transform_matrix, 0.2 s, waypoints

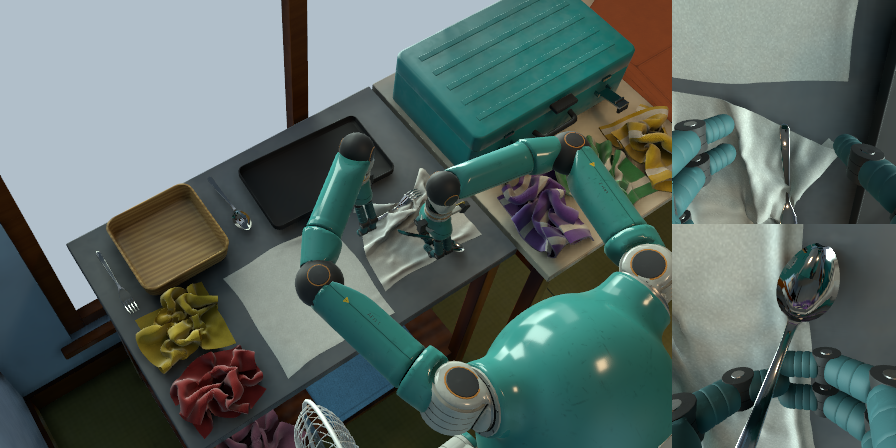R 467 -15 816, 0 1 -100, -100 2 0, 0, tips 0 -6 128, 12 3 130, -12 3 130. L 601 106 867, -4 0 -100, 100 -1 -4, 70, tips 0 44 146, 12 -43 147, -12 -43 147. Base. Camera -211 707 2466, 43 -29 -85, -53 -85 2
right matrix: -0.019 -1.000 -0.002 0.467 -1.000 0.019 0.005 -0.015 -0.005 0.002 -1.000 0.816; gripper: 0.000; thumb: 0.000 -0.006 0.128; index: 0.012 0.003 0.130; middle: -0.012 0.003 0.130
left matrix: 0.013 0.999 -0.042 0.601 1.000 -0.013 0.004 0.106 0.003 -0.042 -0.999 0.867; gripper: 0.070; thumb: 0.000 0.044 0.146; index: 0.012 -0.043 0.147; middle: -0.012 -0.043 0.147
base: 0.000 0.000 0.000

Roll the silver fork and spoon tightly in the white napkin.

right matrix: -0.020 -1.000 0.002 0.491 -1.000 0.020 0.005 -0.016 -0.005 -0.002 -1.000 0.816; thumb: 0.000 -0.005 0.128; index: 0.012 0.002 0.129; middle: -0.012 0.001 0.129
